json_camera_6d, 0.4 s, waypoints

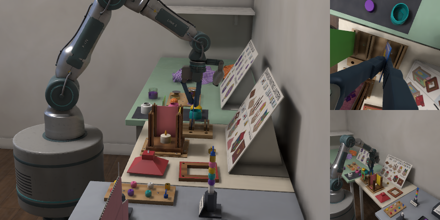R 118 -27 1841, -6 95 31, 99 9 -8, 2. Base. Camera 637, 1 -95 -30
{"arm": {"position": [0.118, -0.027, 1.841], "rotation": [0.101, -0.299, 0.949, 0.993, 0.091, -0.077], "gripper": 0.002}, "base": [0.000, 0.000, 0.000]}

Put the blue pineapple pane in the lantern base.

{"arm": {"position": [0.071, -0.125, 1.744], "rotation": [0.102, -0.304, 0.947, 0.994, 0.073, -0.083], "gripper": 0.000}, "base": [0.000, 0.000, 0.000]}
